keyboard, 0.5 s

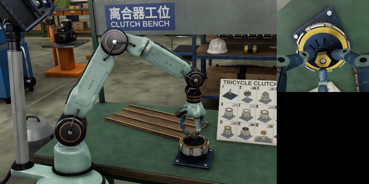R 194 647 1219, -1 100 0, -12 0 99, 37, tips 0 -26 146, 23 13 146, -23 14 147. Base. Camera 772, -2 34 94, 100 7 0

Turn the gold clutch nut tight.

> w1 i1 q57 x9 thumb 0 5 0 index -2 -2 0 middle 5 -3 0
